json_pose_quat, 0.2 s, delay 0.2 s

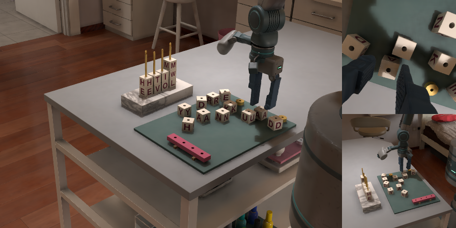R 466 -127 59, 1 0 -100, 99 17 1, 36. Base. Camera -387 827 679, 70 -53 -47, -59 -81 2
{"arm": {"position": [0.466, -0.127, 0.059], "rotation": [0.003, 0.646, 0.764, 0.001], "gripper": 0.036}, "base": [0.000, 0.000, 0.000]}

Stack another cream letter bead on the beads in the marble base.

{"arm": {"position": [0.465, -0.127, 0.032], "rotation": [0.004, 0.645, 0.764, 0.002]}}
